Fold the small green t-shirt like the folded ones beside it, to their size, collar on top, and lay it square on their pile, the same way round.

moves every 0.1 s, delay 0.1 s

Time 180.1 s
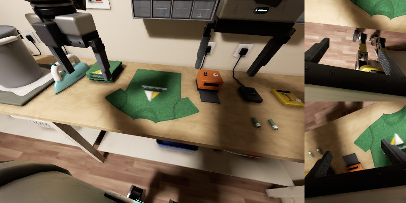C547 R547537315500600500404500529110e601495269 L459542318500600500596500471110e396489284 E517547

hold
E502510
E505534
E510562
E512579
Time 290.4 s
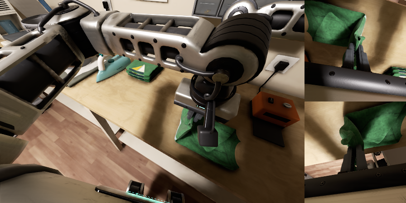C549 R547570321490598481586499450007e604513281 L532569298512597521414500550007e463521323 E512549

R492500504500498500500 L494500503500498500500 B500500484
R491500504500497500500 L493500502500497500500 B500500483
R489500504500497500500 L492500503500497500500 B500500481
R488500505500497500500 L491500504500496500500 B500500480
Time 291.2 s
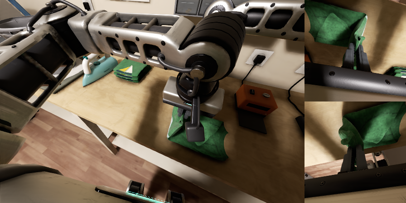C549 R538570325491598480591499458007e596514288 L525569301511597522409501542007e457521324 E512549

R484500506500495501500 L488500504500495500500 B500500477
R483500505500495500500 L488500503500495500500 B500500476
R483500504500496500500 L488500503500496500500 B500500476
R483500504500496500500 L487500503500496501500e488496500 B500500477
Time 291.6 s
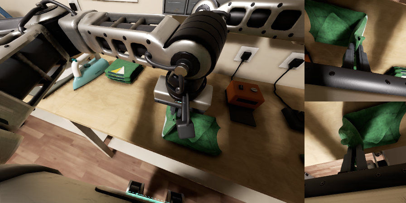C549 R531570327492597479593500465007e589514292 L520569302509597523406501535007e452522324 E512549

R483500504500495500500 L487500502500495501500 B500500477
R483500504500495500500 L487500502500495500500 B500500478
R484500504501496500500 L488500502500496500500 B500500479
R484500504501496500500 L488500502500495500500 B500500480
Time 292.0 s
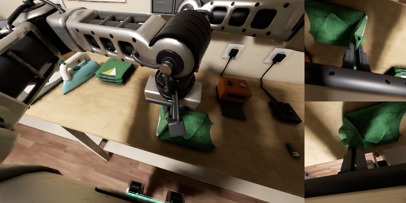C549 R523570329494597478596500471007e582514295 L515569304507597523404500529007e447520324 E512549

R484500503500495500500 L488500502500495500500 B500500480
R485500502500496500500 L489500502500496500500 B500500482
R486500502500496500500 L490500501500497500500 B500500484
R487500502500496500500 L490500501500497500500 B500500485
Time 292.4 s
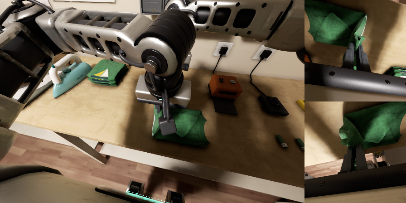C549 R516570331495598478597500477007e575515297 L510569304506597524402501522007e442521324 E512549

R488500501500497500500 L490500501500496500500 B500500487
R489500501500497500500 L491500500 B500500489
R490500501 L493500500500498500500 B500500491
R491500501500498500500 L494500500499497500500 B500500492
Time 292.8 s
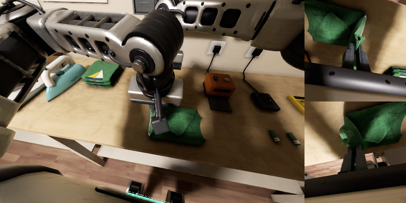C549 R511570331497598478598499483007e569515298 L505569305505597524402501517007e438521323 E512549

R493500501500498500500 L495500500 B500500495
R494500500500498500500 L496500500500499500500 B500500497
R496500500 L497500500500499500500
R497500500500499500500 L497500500
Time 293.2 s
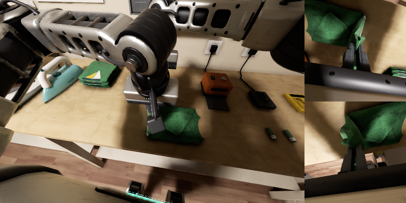C549 R508570332497597478599499486007e566515299 L503569305504597523401501514007e436521323 E512549

R497500500 L498500500500499500500
hold
hold
hold
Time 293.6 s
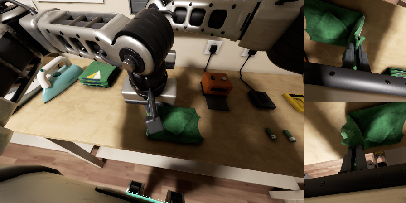C549 R507570332498597478599499487007e564516299 L502569305504597523401501513007e435521323 E512549

R500500500
R502499500 L502499500
R506497500500501501500 L505498499500502501500
R510497499 L508498499
R512498498 L511499498
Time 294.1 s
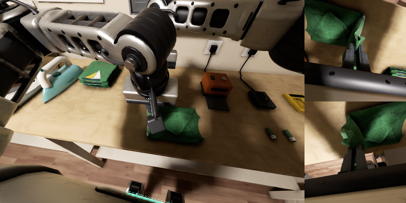C549 R508569332497597478599500486007e567515299 L504569305503597523401500514007e438520323 E512549

R513500498 L513500498
R515501498 L516500498501500500500
R518501498 L519501498
R521502497 L521503497
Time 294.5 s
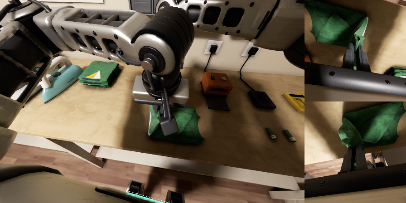C549 R513569331497597478599500486007e572515298 L509568304503597524401500515007e443520324 E512549

R523504497 L522504496
R524505497 L523505496
R523506497501500499500 L523506497501500499500
R522508497 L523508497
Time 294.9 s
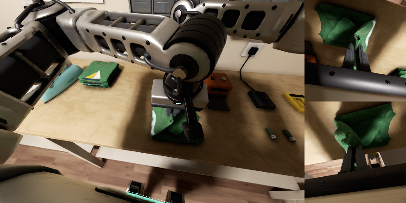C549 R523571329496597478599500486007e581515295 L519570302503597524401500515007e454520324 E512549

R522509497 L522509497501501500500
R521510497501500500500 L521510497
R520511497 L519511497501500500500
R519512497501500500500 L518512497502500499500
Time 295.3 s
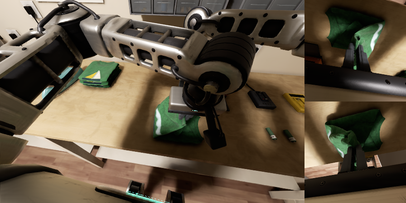C549 R533575328497598480599500485007e589517292 L528574301503597526401499515007e464522323 E512549

R518513497501500500500 L518513498502500499500
R516514498502500500500 L517514498
R515515498 L515515498501500500500
R514516498502500499500 L513516498502500499500
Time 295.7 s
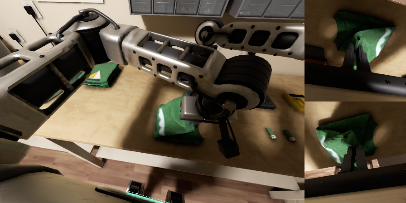C549 R541581327497598482599500486007e597520288 L537581300504596528401500515007e473525320 E512549

R512518498 L512518498502500499500
R510519499502500500500 L510519498
R509519499 L509519499502500500500
R507519499501500500500 L508519499
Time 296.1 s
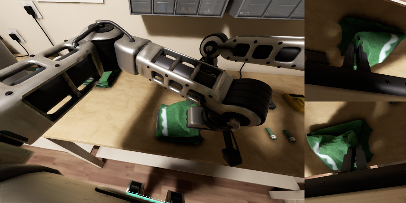C549 R546588326498599484599500486007e600523287 L541588299504595530401500515007e477528319 E512549

R506519499502500499500 L505518499502501499500
R504518499 L503517500
R503515500501501500500 L502516499501500500500
R501513500501500500500 L502514499
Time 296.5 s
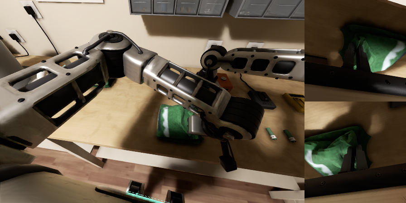C549 R549596325498599486599500486007e602527286 L544596299505594532401500515007e480532318 E512549

R501512500501500500500 L501511500501500500500
R500510500501500500500 L500509500
R500506500 L500507500
R500503500
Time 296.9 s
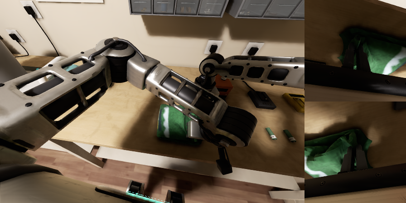C549 R549602325498599488599500485007e602529286 L545601298505594534401500515007e481535317 E512549

hold
hold
hold
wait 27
R502500499500500498512 L503500500500500498511
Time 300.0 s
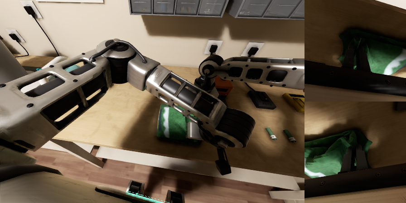C549 R549602325498599488599500485007e602529286 L545602298505594534401500515007e481535317 E512549

R505500499500500497524 L506500499500500496523
R507500499499500496500 L507500499500500495500
R508500499499500496512 L508499499499500495512
R509499499500500496500 L509499499499500494500
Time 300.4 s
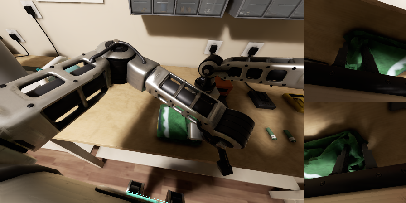C549 R552602325503599487599495485043e602529286 L547601298511594533401506515042e481536317 E512549

R511499499500500495503e498493501 L510499499499500493503
R511499499499500494500 L511499498499500493500e498501501
R511499499499500494500 L512499498499500493500
R512499498499500495500 L512498498499500493500
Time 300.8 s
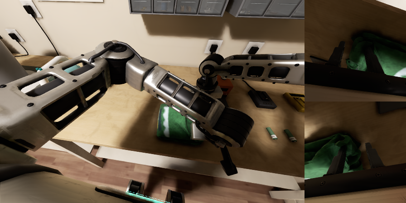C549 R556601325510599486598488485046e601526286 L552601297520593532402516515045e480537317 E512549

R513500498499500495500 L512499498499500494500
R513500498499500494500 L513499499499500493500
R513500498499500494500 L513500498499500493500
R513500498499500495500 L513500498499500493500
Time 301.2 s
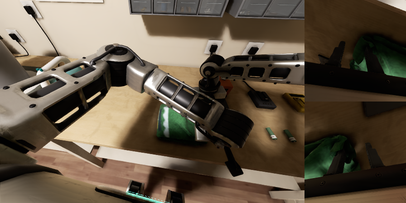C549 R562601323520597485597478486046e602525286 L558600297530591530405527514045e480538317 E512549

R513501498500500495500 L513500498499500493500
R513501498500500494500 L513500498499500493500
R513500498499500494500 L513500498499500493500
R513499499499500495500 L512499498499500494500
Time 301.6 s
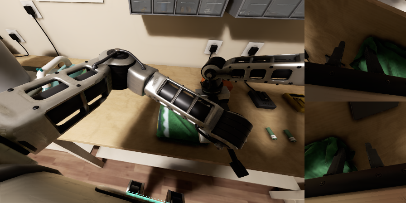C549 R567602323527595484595471486046e602524285 L563600296538588529408536514045e480540317 E512549

R512498499499500497500 L511498499500500496500
R510495498500500498500 L510495499500500497500
R508492498500500498500 L508492499500500497500
R505488500 L505488499500500499500
